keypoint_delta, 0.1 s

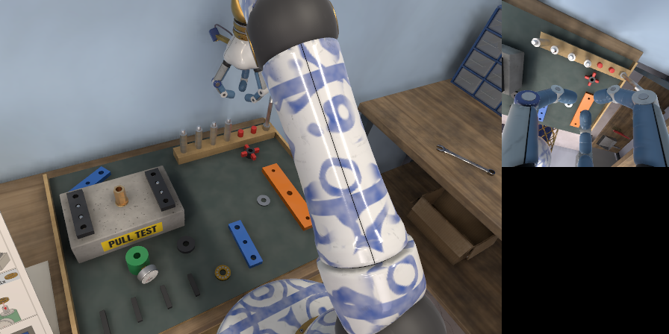R 30 475 671, 0 100 -1, 94 0 35, 28, tips 0 -22 133, 20 11 133, -19 11 132. Base. Camera 1453, 8 73 68, 99 -11 0

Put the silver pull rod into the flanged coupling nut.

R538501537496501496501501509t500500500i500500500m500500500
